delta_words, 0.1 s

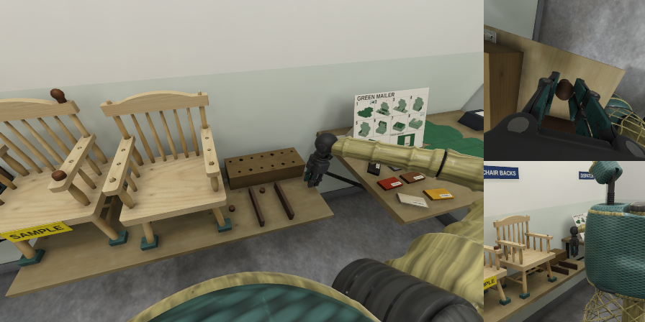R 340 687 594, 0 100 0, 25 0 -97, 29. Base. Head -24 43. Camera 779, 0 68 73, 100 0 0

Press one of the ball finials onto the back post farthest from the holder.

R left 34 up 41 near 3 tipaway 0 close 29 B500500500 E500500
